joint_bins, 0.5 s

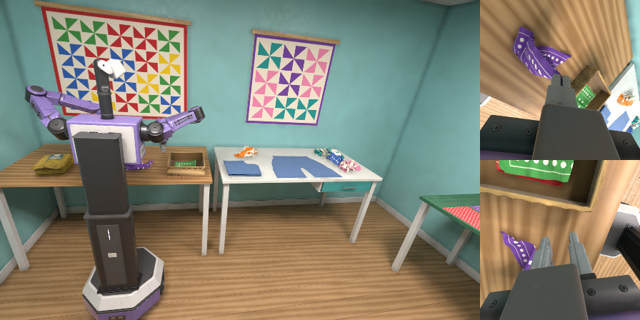R joints 128 58 42 129 65 79 -68, 418 -234 201, 13 -6 -99, -93 -36 -10, 27. L joints 133 44 54 128 72 55 -68, 473 80 311, 45 -29 -85, 55 -66 51, 1. Torso joints 833. Base. Camera -1305 -464 881, 90 -20 -39, -17 -98 9

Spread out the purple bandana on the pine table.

128 128 128 128 128 128 128 73 121 151 101 155 93 120 150 0 128 128 128 128
